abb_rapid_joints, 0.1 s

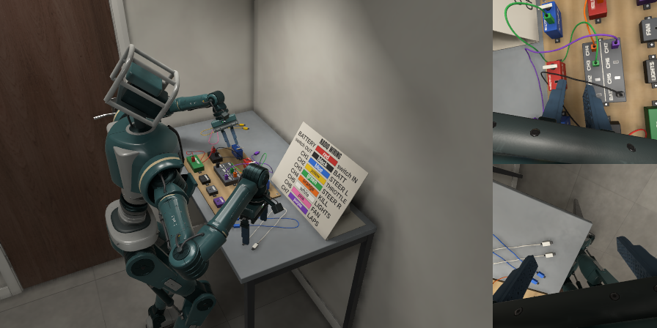R joints 113 102 -89 129 -78 111 -97, 259 -417 205, -1 1 -100, -81 -58 0, 110. L joints 60 54 -50 116 -91 83 -56, 436 159 153, 15 -46 -88, -91 29 -31, 25. Torso joints 394. Base. Camera -169 -1259 1109, 35 74 -57, 90 -43 -1
T_ROB_R: MoveAbsJ [113.5,102.2,-89.5,129.1,-78.1,111.3,-96.5], vmax, fine, tool0;
T_ROB_R: g_MoveTo 110.0;
T_ROB_L: MoveAbsJ [60.0,54.5,-50.1,116.3,-90.9,82.6,-56.0], vmax, fine, tool0;
T_ROB_L: g_MoveTo 24.7;
Set_torso [394.1];
Set_base [0.0,0.0,0.0];

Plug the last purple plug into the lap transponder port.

T_ROB_L: MoveAbsJ [65.6,50.7,-53.9,110.0,-99.5,87.6,-70.5], vmax, fine, tool0;
Set_base [-0.1,0.0,0.0];
